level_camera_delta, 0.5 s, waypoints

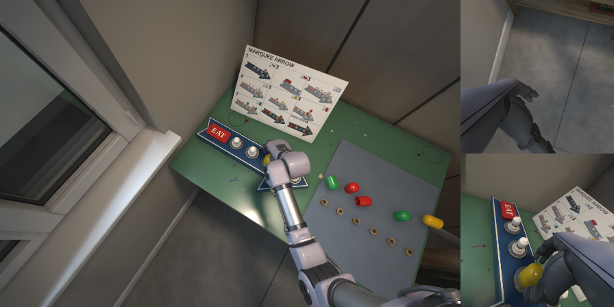R 159 830 304, -1 100 -2, -22 1 98, 53, tips 15 13 124, 24 80 125, 5 81 125, -11 40 65, -27 38 59. L -159 1073 -440, 30 61 -73, 20 -79 -58, 96, tips 15 12 123, 26 -105 124, 5 -106 125, -16 -106 122, -40 -102 103. Base. Camera 1733, 0 93 36, 100 0 0

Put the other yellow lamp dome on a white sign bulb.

R559453479498506494501t500500500i500500500m500501500r500500500l500499501 L500500500500500500500t500500500i500500500m500500500 B500500500
